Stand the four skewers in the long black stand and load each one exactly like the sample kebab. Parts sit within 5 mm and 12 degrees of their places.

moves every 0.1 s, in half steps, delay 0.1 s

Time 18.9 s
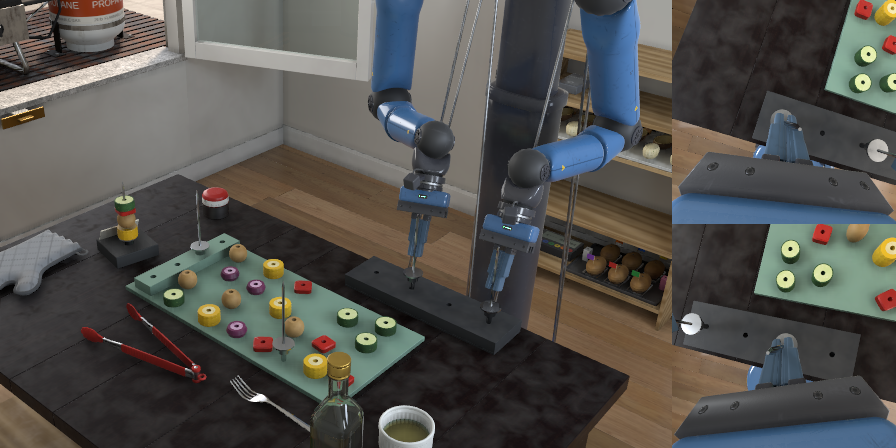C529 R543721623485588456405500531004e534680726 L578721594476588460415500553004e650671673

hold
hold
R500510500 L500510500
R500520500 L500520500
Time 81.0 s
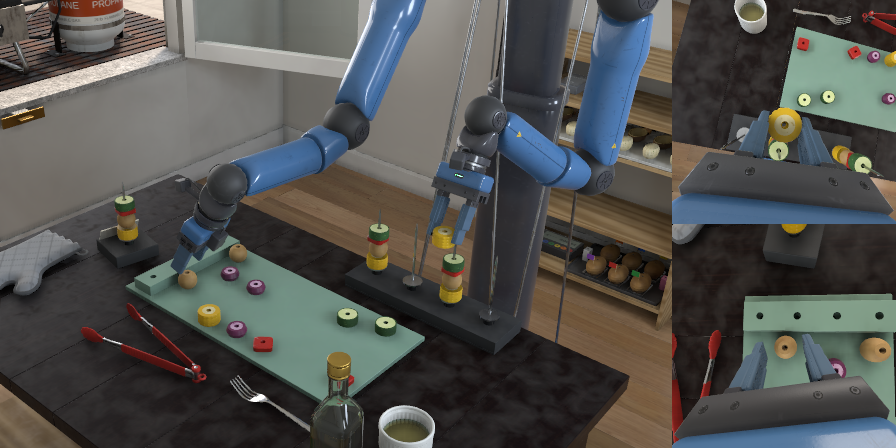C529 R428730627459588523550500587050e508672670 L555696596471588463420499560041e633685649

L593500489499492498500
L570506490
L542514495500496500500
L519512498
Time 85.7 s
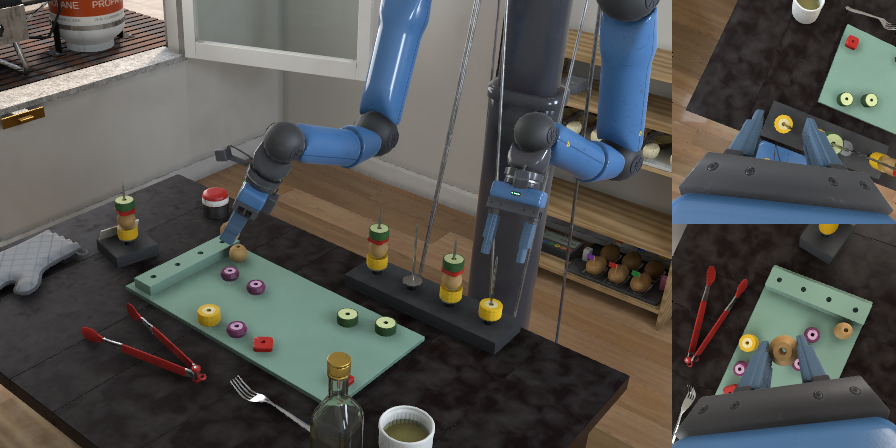C529 R451711621453588505511500599036e525681681 L579702591478588458411500547055e648683661

R593472478500464500500 L543470447500474500500
R595478477499464498500 L547484441500474500500
R595482477499464498500 L548494438500474500500
R594482475500464500500 L546498439499474498500
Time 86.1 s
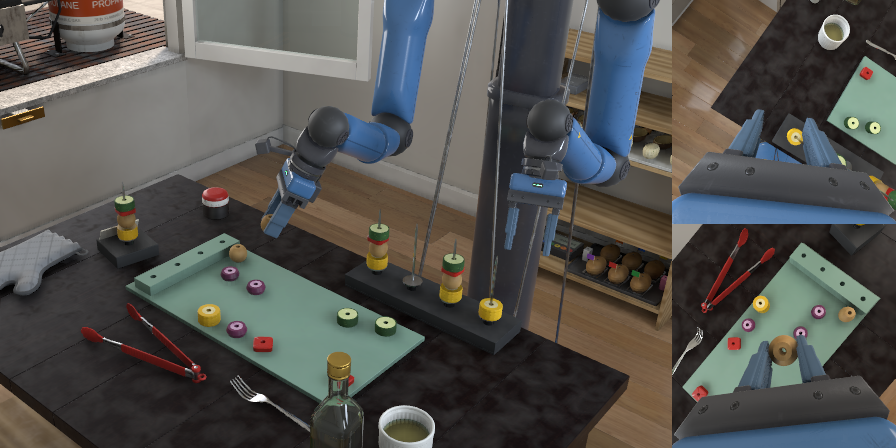C529 R471704616453588492484500599036e533683687 L587693581486588455405500530055e640684657

R595484477502464499500 L547500441499474498500
R596488476501464497500 L544500444500476500500
R596490476499464498500 L540502450500478500500
R596490476500464500500 L528506464499484498500
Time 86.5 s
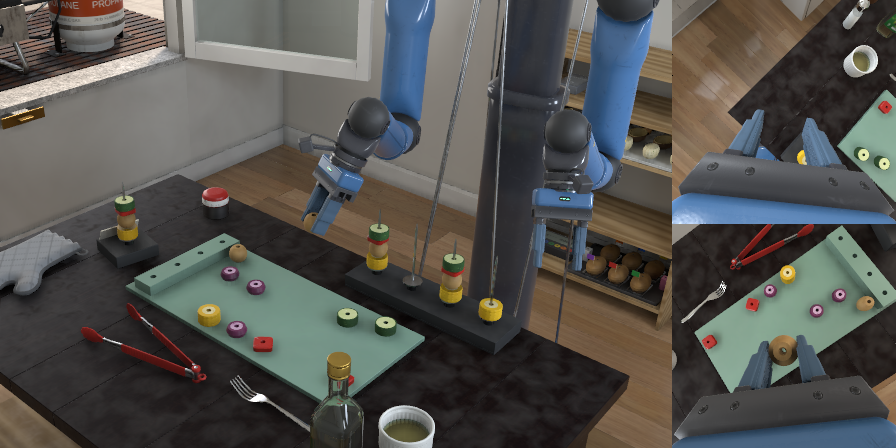C529 R494700611458588479455500589036e537684692 L599693566496588454400500509055e635685651

R596490476500464500500 L517508480499490498500
R597492478499464498500 L508506492
R598494480499462498500
R597496478500462500500
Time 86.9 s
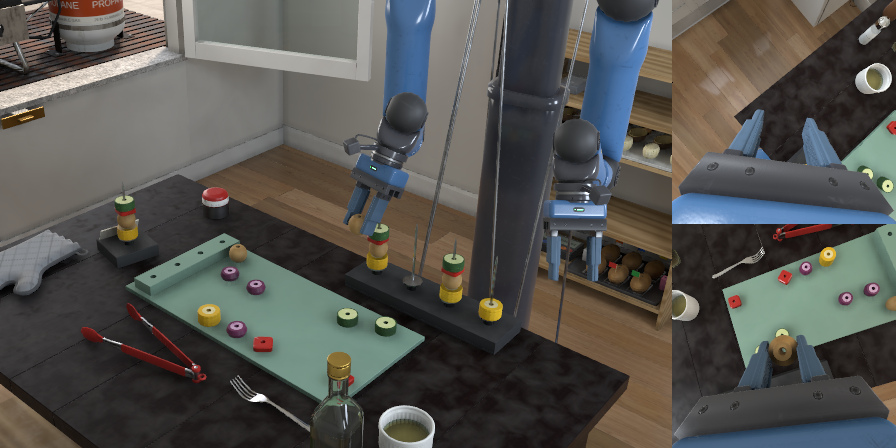C529 R516697606465588468432500574036e540684694 L603695561500588453400500500055e633685649

R597496478502464499500
R597496478501464497500
R599498477499464498500
R599498477499464498500
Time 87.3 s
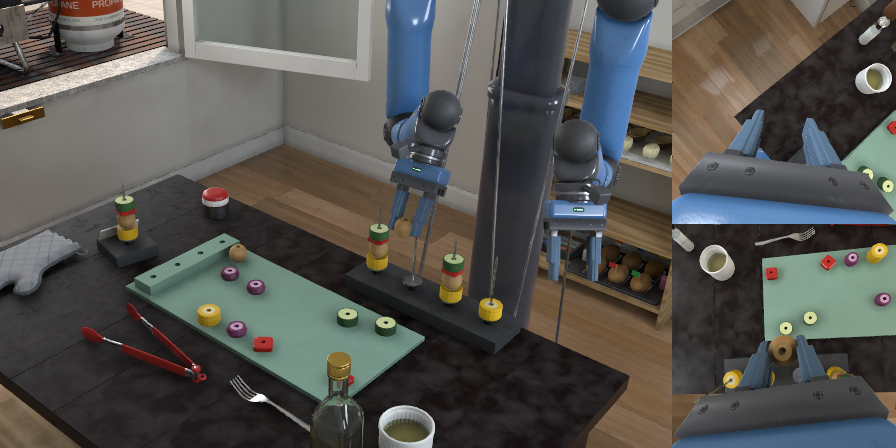C529 R537696601475588460415499552036e542684693 L603695561500588453400500500055e633685649

R597498478500464500500
R598498480500464500500
R598500480499464498500
R592502482499466498500
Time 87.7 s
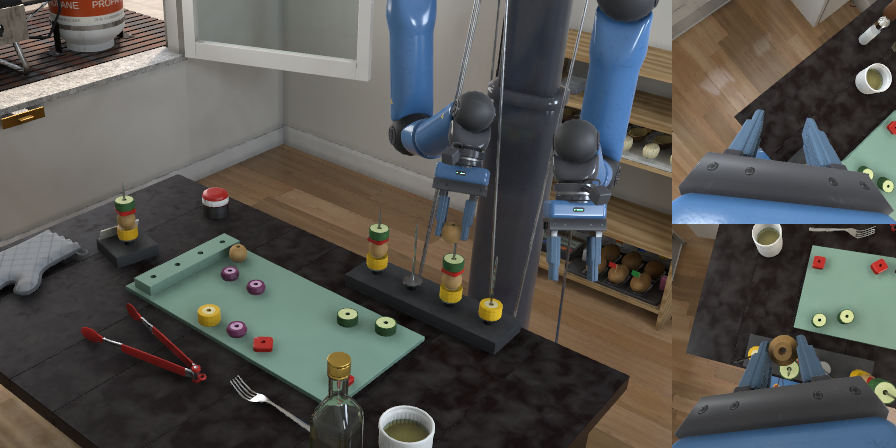C529 R559696597487588455404499527036e545684689 L603695561500588453400500500055e633685649

R580504483499470498500
R558508488500478500500
R533512495500488500500
R514508498501494497500
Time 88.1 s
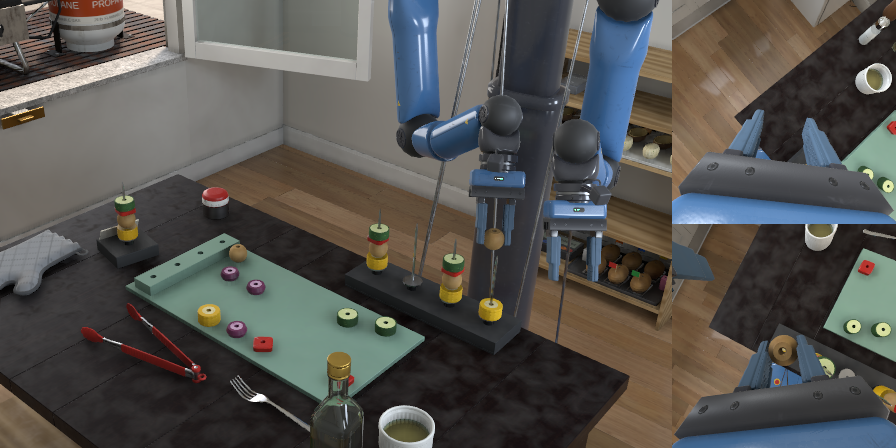C529 R576697593497588453400499506036e548683685 L603695561500588453400500500055e633685649

hold
R498500501500500500500 L500498500500498500500
hold
R500498500
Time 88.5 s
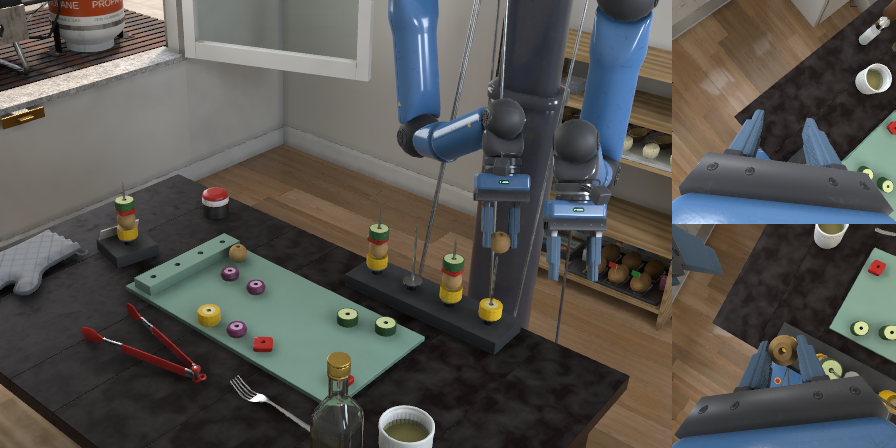C529 R578698593499588453400500503036e549683685 L603694561501588453400500500055e633685649

hold
hold
R500500500
hold
R499506498
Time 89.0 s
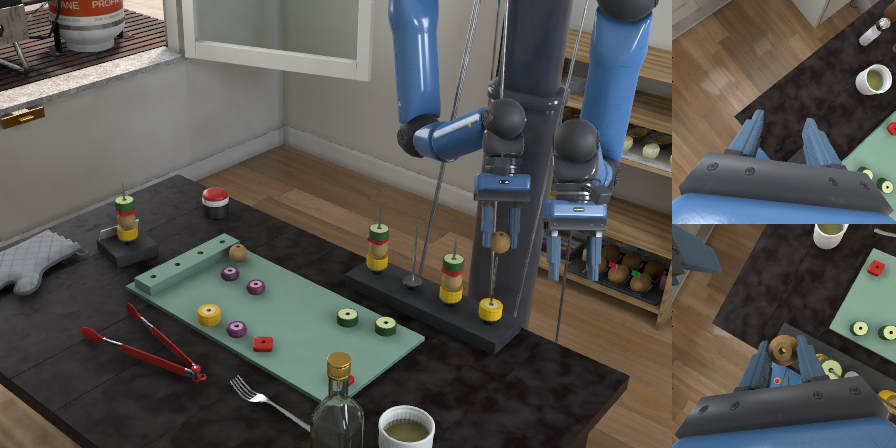C529 R578698593499588453400500503036e549683685 L603694561501588453400500499055e633685649

R499514498
R497526499
R500540500
R500562500
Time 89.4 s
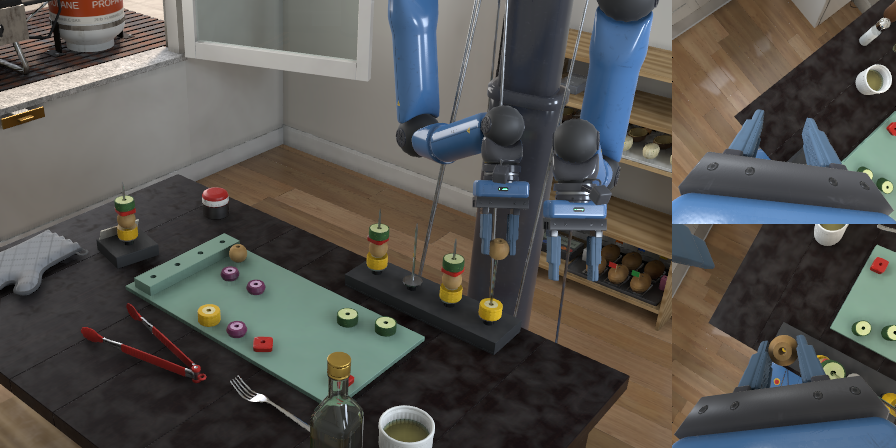C529 R577703593499588453400500503036e548683686 L603694561501588453400500499055e633685649

R500584500
R500594500
R501588502
R499562503
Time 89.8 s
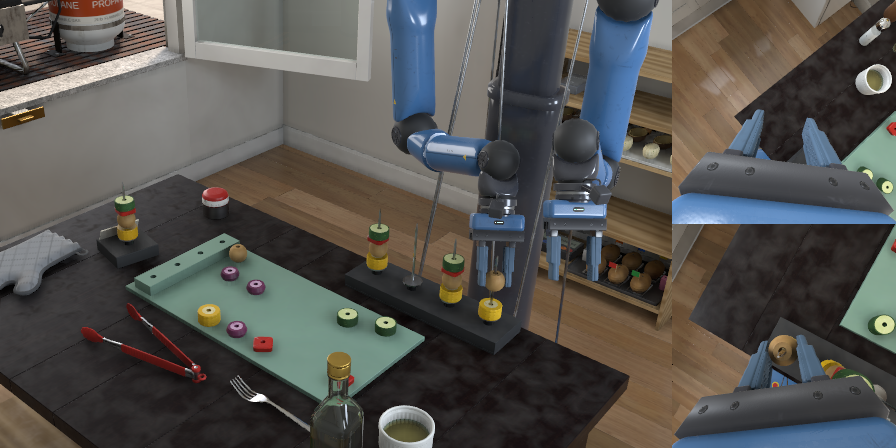C529 R577721593498589454400500503036e546684691 L603694561501588453400500499055e633685649

R500532500500500500514
R500512500500500500500
hold
hold
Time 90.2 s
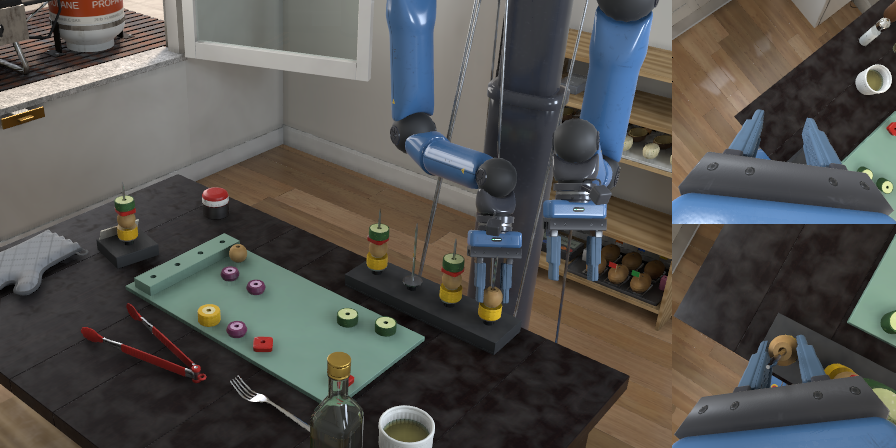C529 R577728593498588453400500503041e545684692 L603694561501588453400500499055e633685649

hold
hold
R500494500500500500505
R500470500
R500440500
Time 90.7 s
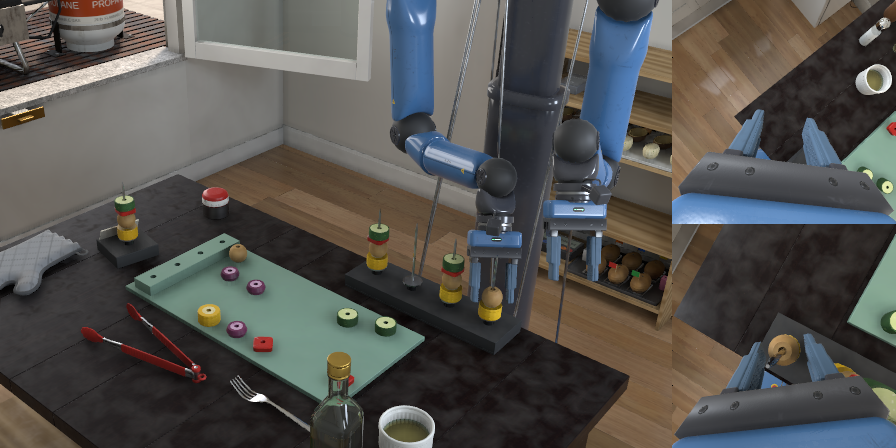C529 R577727593499588453400500503055e545684692 L603694561501588453400500499055e633685649

R500414500
R498400501
R487400499500504500500
R468408501500508500500
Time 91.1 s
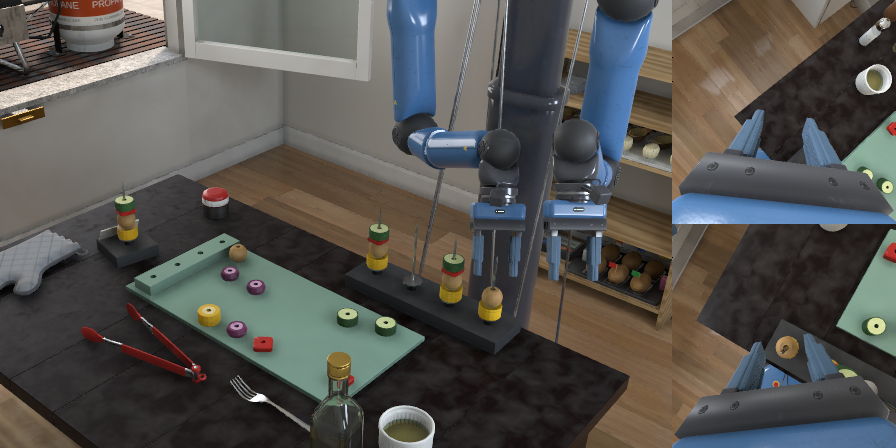C529 R577710593499588453400500503055e547683689 L603694561501588453400500499055e633685649

R437434501500514500500 L500500500
R408462502500518500500
R392482502501520502500
R389492504501520502500
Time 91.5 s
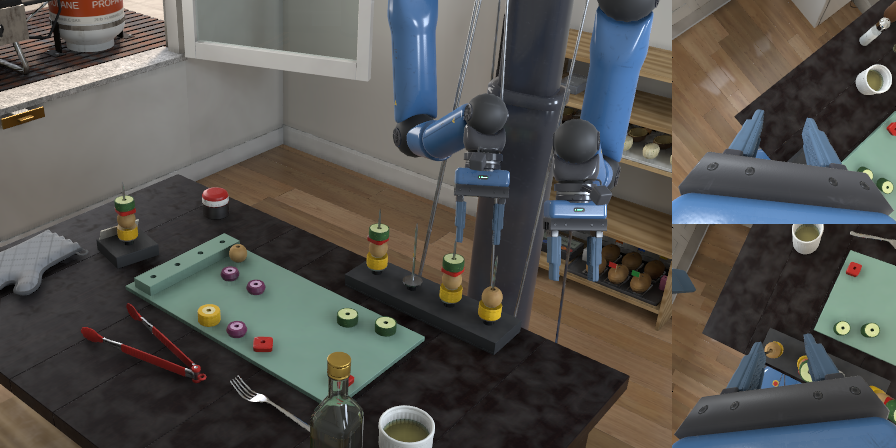C529 R564695593495588453401501512055e546683686 L603694561501588453400500499055e633685649

R390498503500520500500
R392500502500522500500
R390502503501522502500
R390504503501520502500
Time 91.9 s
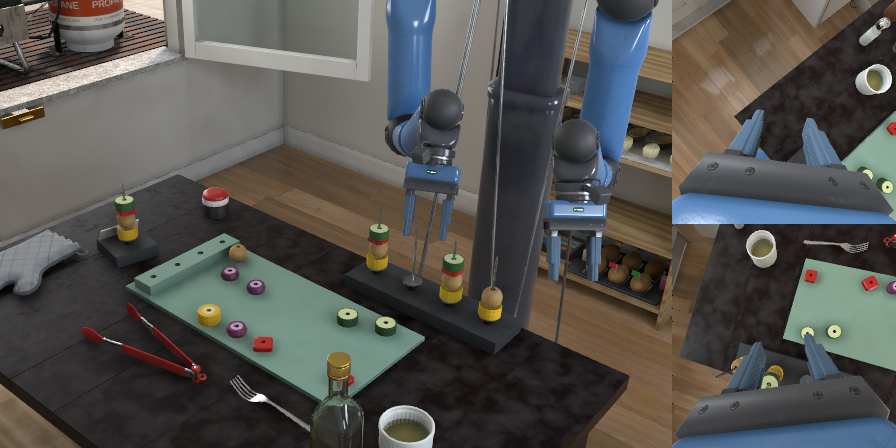C529 R540694594488588455404501528055e542684688 L603694561501588453400500499055e633685649

R390506503501520502500
R390506503498520501500
R390508503498522501500
R390510503501522502500
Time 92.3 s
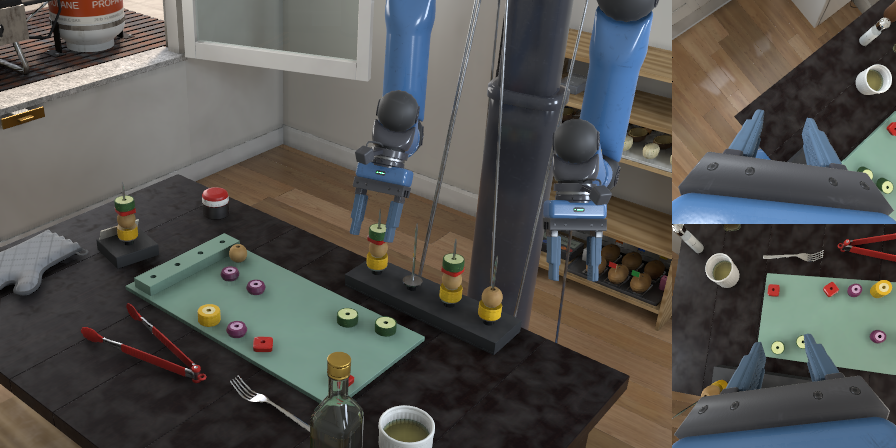C529 R519695594482589457408500540055e538683688 L603694561501588453400500499055e633685649

R392512502501520502500
R392514502501520502500
R392516502501520502500
R393520504500520500500
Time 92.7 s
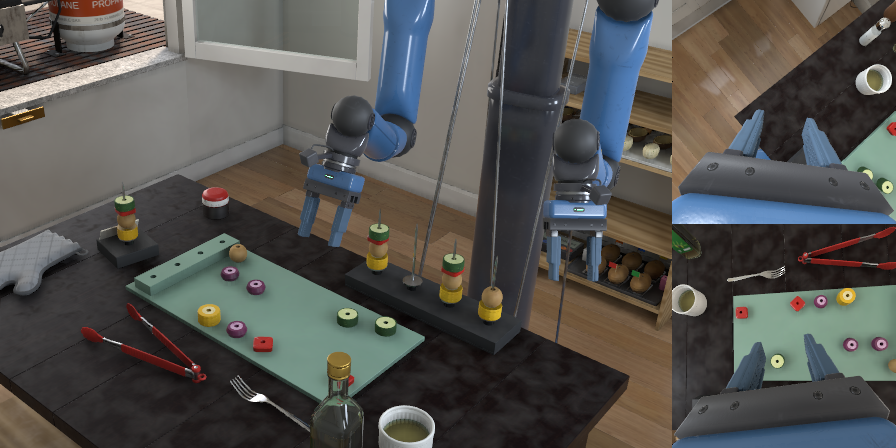C529 R492698595474589461417500555055e533682684 L603694561501588453400500499055e633685649

R395526504498520501500
R397530503499520503500
R399536502501520502500
R403546502500520500500
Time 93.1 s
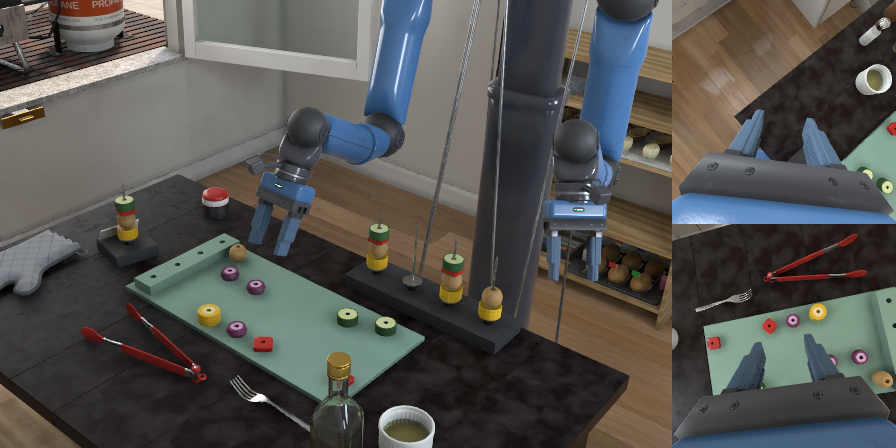C529 R469704596469588465426500567055e526681680 L603694561501588453400500499055e633685649

R412558503500520500500
R421568503501518502500
R438576503499514503500
R460576502498512501500
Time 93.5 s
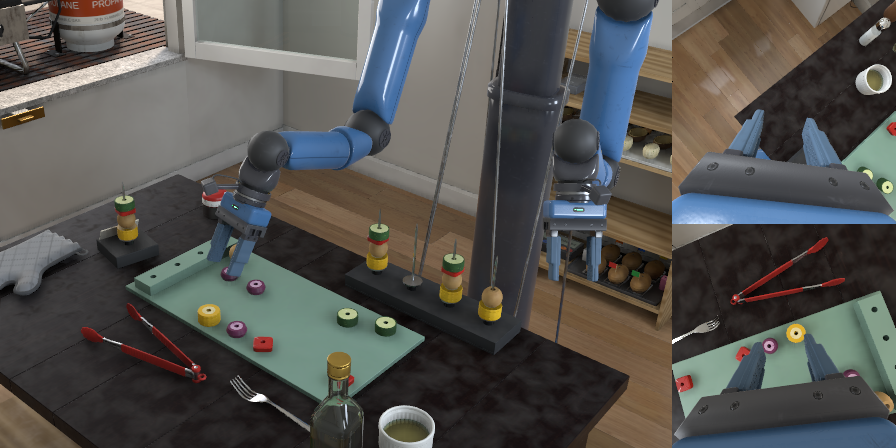C529 R449716596464589471437500577055e518678675 L603694561501588453400500499055e633685649

R480562500500508500500
R493542499501506502500
R499520498
hold
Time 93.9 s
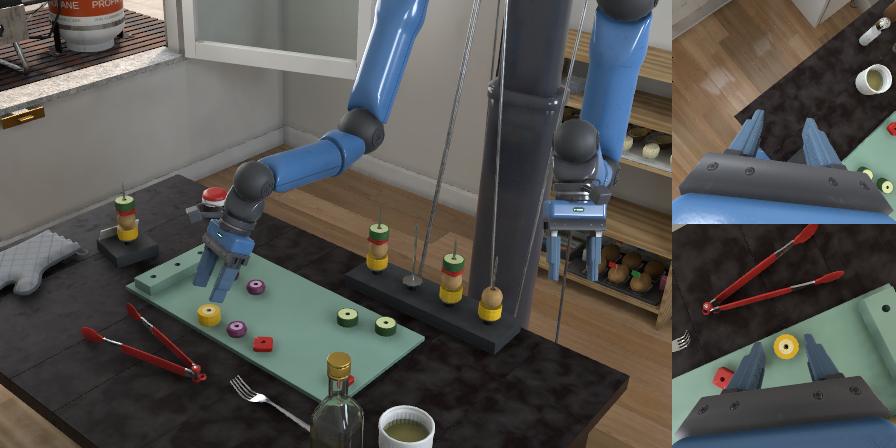C529 R443729597463589473442500581055e516676674 L603694561501588453400500499055e633685649

hold
hold
R500514500500500500496
R499528498
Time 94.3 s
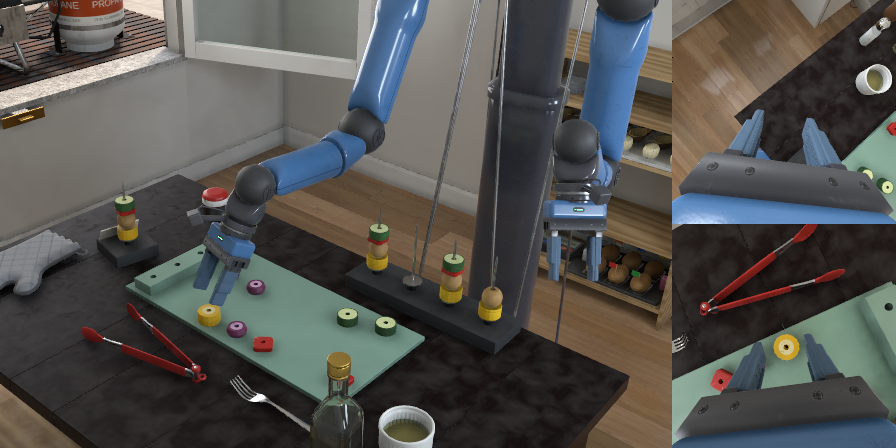C529 R443731597462588473442500582055e516676674 L603694561501588453400500499055e633685649

R499542498
R500550500
R501542502500500500497
R501526502
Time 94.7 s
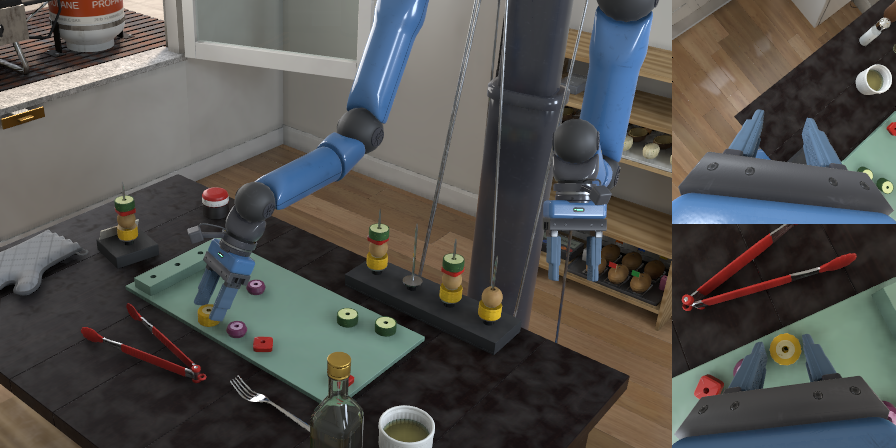C529 R443740596462589474442499582048e515676673 L603694561501588453400500499055e633685649

R502512499
hold
hold
R501500502500500500496
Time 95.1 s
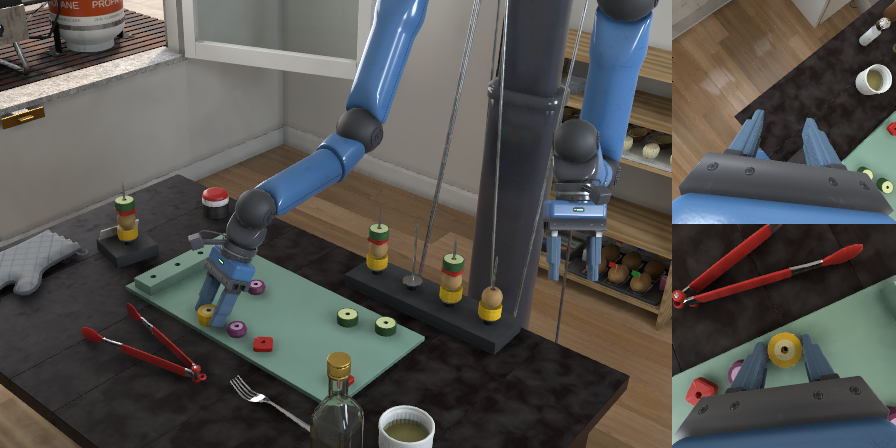C529 R443743596462588473442500582049e515676672 L603694561501588453400500499055e633685649

hold
R500500500500500500496
hold
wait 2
R501470502
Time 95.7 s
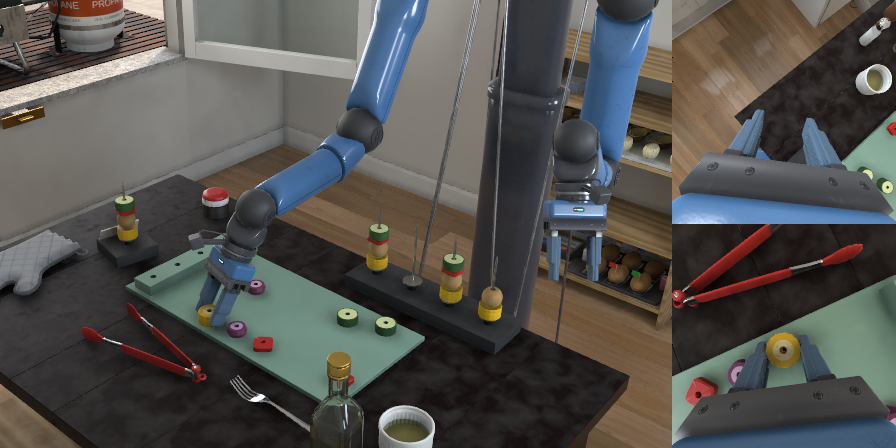C529 R443743596462588473442500582044e515676673 L603694561501588453400500499055e633685649

R505438502500498500500
R515416504500496500500
R528404505500496500500
R546406511500496500500
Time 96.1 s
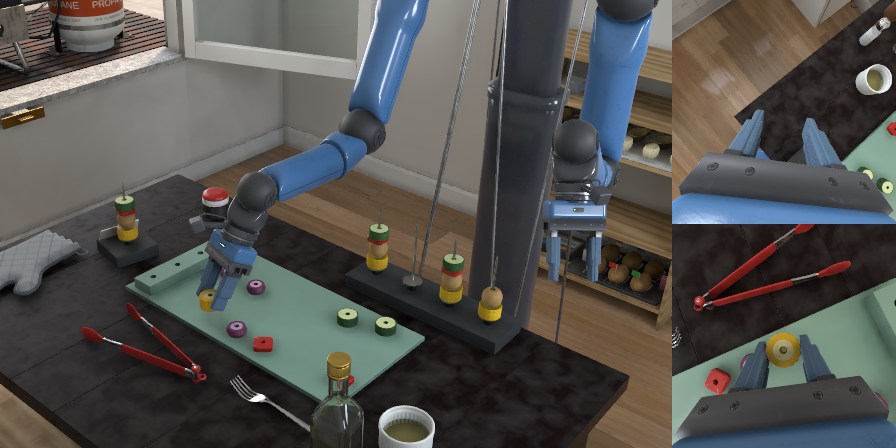C529 R444734597462588473442500581044e517677675 L603695561501588453400500499055e633685649

R560416513500494500500
R573428519500494500500
R583438521499494498500
R590448522499494498500
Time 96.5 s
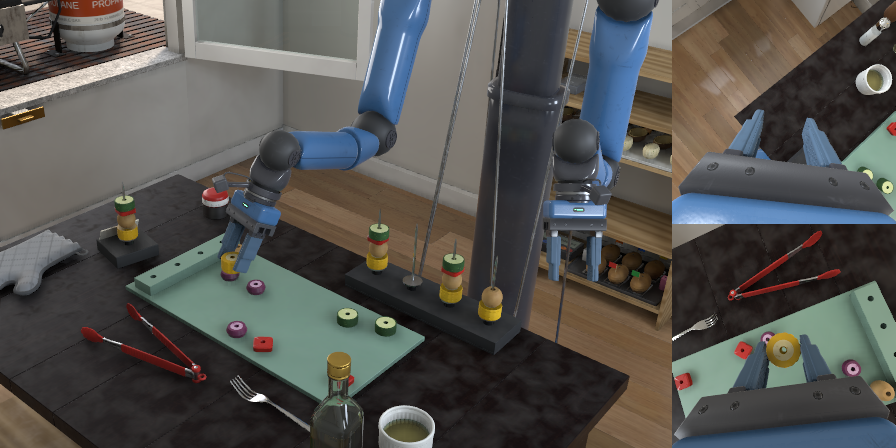C529 R454714599462588471438500579044e524680680 L603694561501588453400500499055e633685649

R595458523502492499500
R600466525502492499500
R602470524500494500500
R602476526500494500500
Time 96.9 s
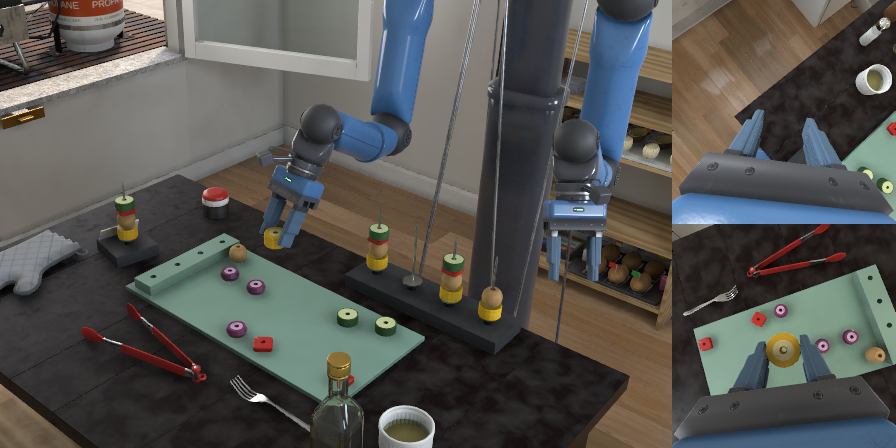C529 R477703605465588469434500575044e532683688 L603694561501588453400500499055e633685649

R602482526502492499500
R602484526501492497500
R604488525499492498500
R604492525500492500500
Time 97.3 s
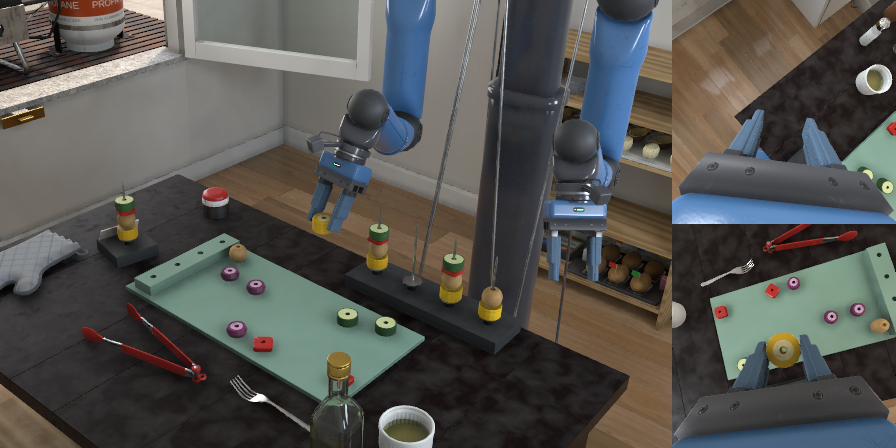C529 R500698611466588467430500571044e539685697 L603694561501588453400500499055e633685649

R605494527500492500500
R607496526501494497500
R604498525501494497500
R599500523500492500500
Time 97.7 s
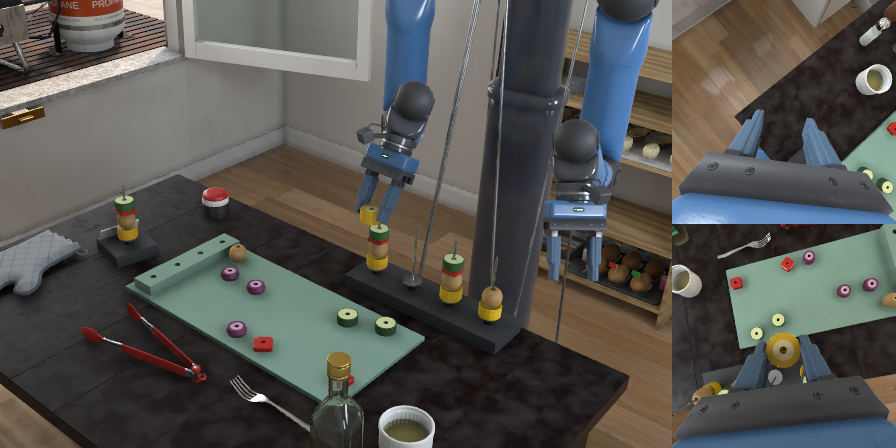C529 R522696617468588465426500568044e540685706 L603694561501588453400500499055e633685649

R589502521500492500500
R564510516
R536516508
R514512503
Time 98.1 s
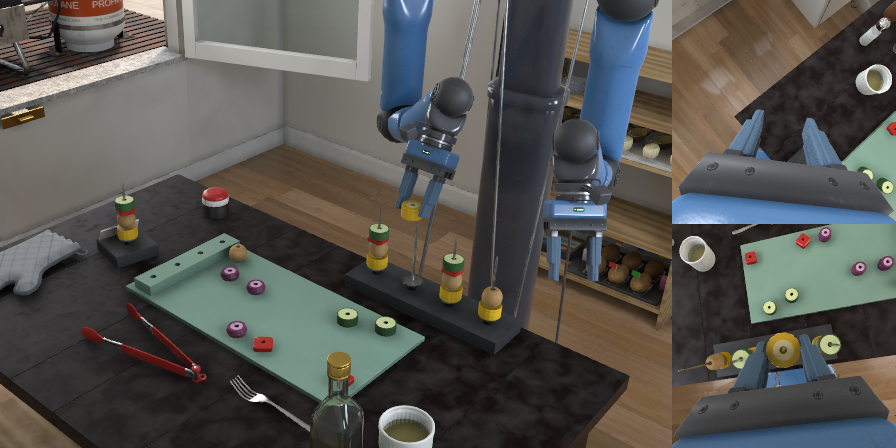C529 R539696621469588464423500564044e539685709 L603694561501588453400500499055e633685649

hold
hold
hold
hold
R502506499
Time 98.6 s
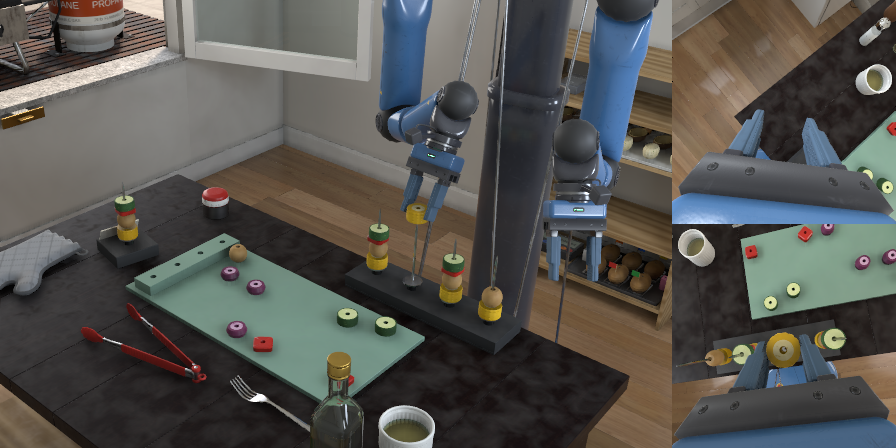C529 R542698622470588464423500564044e538685710 L603694561501588453400500499055e633685649

R504514498
R502526499
R500540500
R500558500
